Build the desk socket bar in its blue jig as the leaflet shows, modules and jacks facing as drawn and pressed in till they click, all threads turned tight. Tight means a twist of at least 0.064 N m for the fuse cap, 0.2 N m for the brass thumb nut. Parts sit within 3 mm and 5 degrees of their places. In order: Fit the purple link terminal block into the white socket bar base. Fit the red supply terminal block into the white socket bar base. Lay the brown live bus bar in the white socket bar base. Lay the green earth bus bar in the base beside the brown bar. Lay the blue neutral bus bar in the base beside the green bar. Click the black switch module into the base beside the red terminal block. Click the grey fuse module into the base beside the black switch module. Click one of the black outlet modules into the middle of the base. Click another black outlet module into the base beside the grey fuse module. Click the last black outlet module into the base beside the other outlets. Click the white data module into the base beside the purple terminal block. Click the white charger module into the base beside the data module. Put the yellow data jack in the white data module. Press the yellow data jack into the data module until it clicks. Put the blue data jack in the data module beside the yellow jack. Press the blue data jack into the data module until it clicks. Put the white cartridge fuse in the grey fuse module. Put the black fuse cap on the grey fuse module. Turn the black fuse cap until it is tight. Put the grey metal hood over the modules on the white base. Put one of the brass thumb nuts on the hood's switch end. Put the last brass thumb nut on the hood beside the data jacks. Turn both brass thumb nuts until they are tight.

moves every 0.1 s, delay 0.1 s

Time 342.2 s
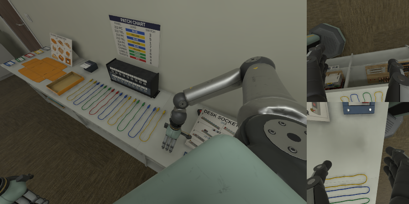C549 R526673328495600492447490416106t500436645i523561647m500560647r477561647e593560336 L369655260500600500429500571126t500576645i523426647m500426647r477426647e356548196 E470550

R527501555502528498500t500506500i500489500m500489500r500489500
R527501555502528498500t500506500i500490500m500491500r500489500e506495496
R527501555502528498500t500507500i500496500m500496500r500495500e502495499
R527501555502528498500t500508499i500496500m500497500r500496500
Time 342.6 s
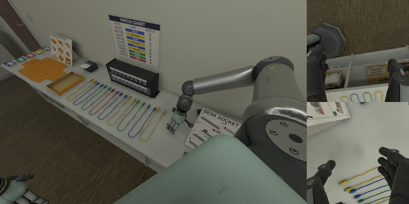C549 R538673352495600496417494445087t500443646i523549647m500548647r477549647e597557333 L369655260500600500429500571126t500576645i523426647m500426647r477426647e356548196 E470550

R527501555502529498500i500500499m500501500r500500499
R528502553501529497500t500504500i500495500m500495500r500495500
R533504551501530497500t500498500i500499500m500500499r500499500
R538507546501528497500t500501500m500499500
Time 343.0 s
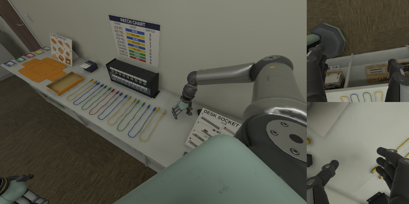C549 R553675379498600499400498492078t500449645i523545647m500545647r477545646e595559335 L369655260500600500429500571126t500576645i523426647m500426647r477426647e356548196 E470550

R546511537501518498500t500503500i500499500m500499500r500499500e491506505
R551514528501507499500t500514499i500494500m500493500r500494500e493506504
R556517518t500503500i500501500m500499500r500501500
R558519511i500501500m500501500
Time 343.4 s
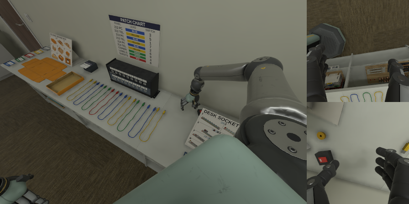C549 R572680391500600499400500509071t500455645i523543647m500543647r477543647e592562336 L369655259500600500429500571126t500576645i523426647m500426647r477426647e356548195 E470550

R556519508r500503500
R553519507
R537518504
R520517501
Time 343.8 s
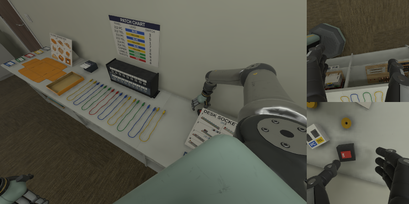C549 R595688395500600500400500508074t500453645i523545647m500545647r477545647e590569336 L369655260500600500429500571126t500576645i523426647m500426647r477426647e356548196 E470550

R508510500
hold
hold
hold
